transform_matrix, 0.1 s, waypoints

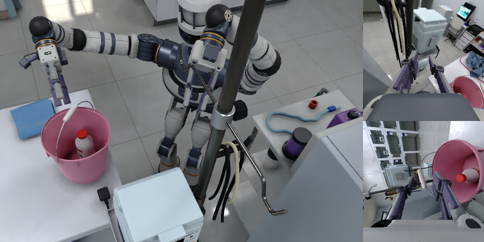R 538 -261 1210, 66 65 -39, -29 -25 -92, 43. L 515 133 1357, 88 10 -46, 21 -96 20, 27. Camera 1047 254 1966, -60 -16 -78, -37 93 8
right matrix: 0.694 -0.295 0.657 0.538 -0.719 -0.252 0.648 -0.261 -0.026 -0.922 -0.387 1.210; gripper: 0.043
left matrix: 0.417 0.207 0.885 0.515 0.272 -0.958 0.095 0.133 0.867 0.201 -0.456 1.357; gripper: 0.027

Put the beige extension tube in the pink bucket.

right matrix: 0.728 -0.214 0.652 0.539 -0.683 -0.308 0.662 -0.258 0.060 -0.927 -0.371 1.211
left matrix: 0.377 0.249 0.892 0.513 0.225 -0.959 0.172 0.150 0.898 0.136 -0.418 1.367; gripper: 0.024
